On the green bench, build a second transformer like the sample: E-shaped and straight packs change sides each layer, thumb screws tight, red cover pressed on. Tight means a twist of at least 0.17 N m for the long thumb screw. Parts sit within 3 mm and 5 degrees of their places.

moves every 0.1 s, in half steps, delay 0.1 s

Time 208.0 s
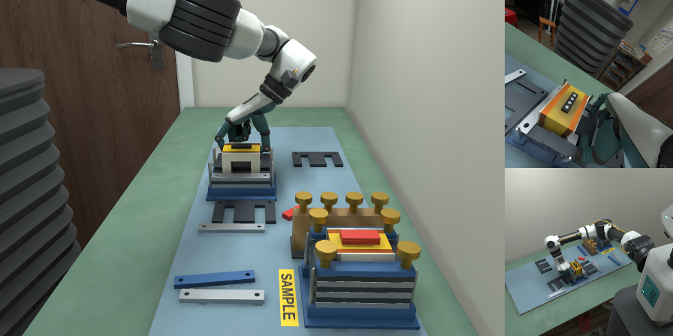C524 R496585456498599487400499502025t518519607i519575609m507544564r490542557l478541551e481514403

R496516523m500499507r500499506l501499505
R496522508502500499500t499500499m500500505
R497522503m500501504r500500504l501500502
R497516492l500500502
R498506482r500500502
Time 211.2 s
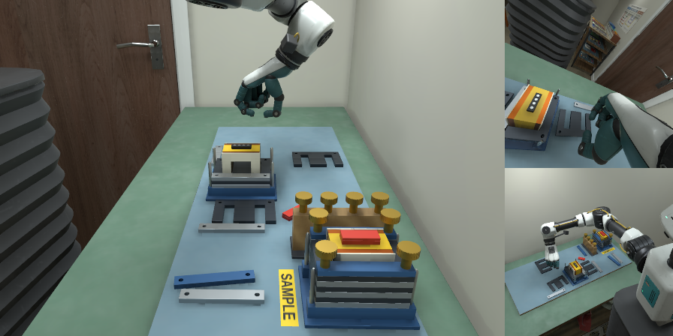C524 R505568467498600495406500535012t517527605i518565607m506544573r490540565l479539559e487494403

Ri500501500
hold
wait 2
R495496498
hold
R495496498
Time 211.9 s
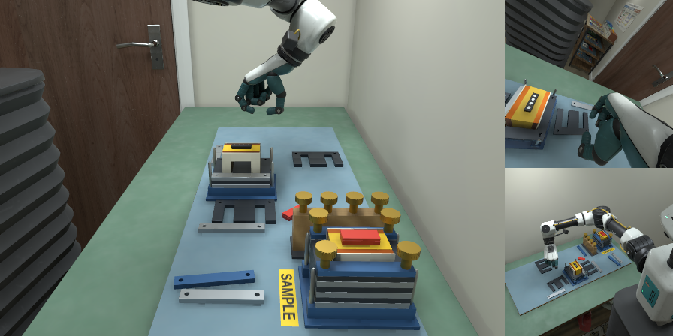C524 R505567468498600495407500536015t517526606i517568608m506544574r490540566l479539560e487493403

hold
hold
hold
B501502495
B504506485
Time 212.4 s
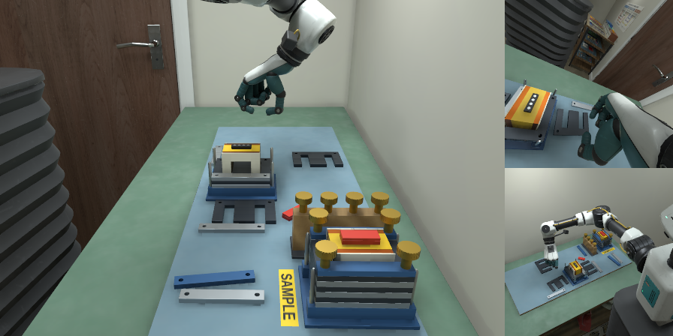C524 R505567468498600495407500537015t517526606i517568608m506544574r490540566l479539560e487493403

B507511474
B510516464
B513520455
B515523447
B517527438
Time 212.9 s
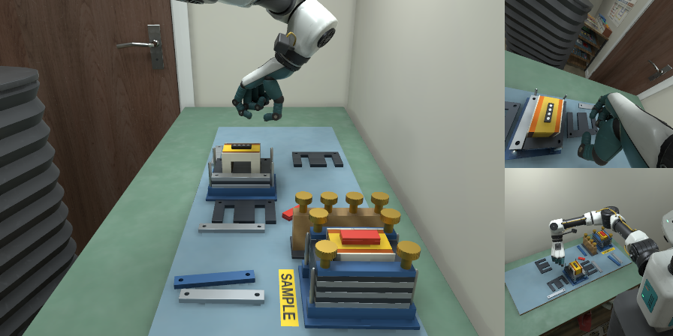C524 R503567453497600495413500550015t517525606i517568608m506544574r490540566l479539560e476492393

B519529432
B521531427
B522532424
B523533422
B524534420
